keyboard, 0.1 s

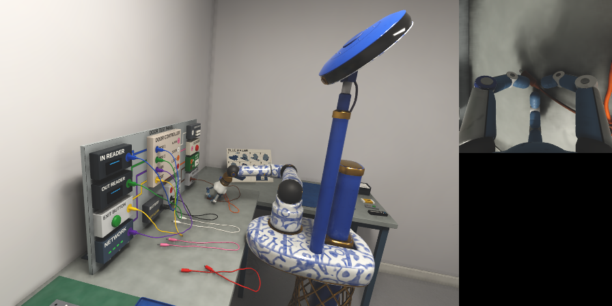R -63 657 1409, -47 85 21, 78 52 -35, 22, tips 0 -19 133, 17 8 132, -17 9 132. Base. Camera 663, 2 24 97, 100 -8 0

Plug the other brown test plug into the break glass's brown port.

> x8
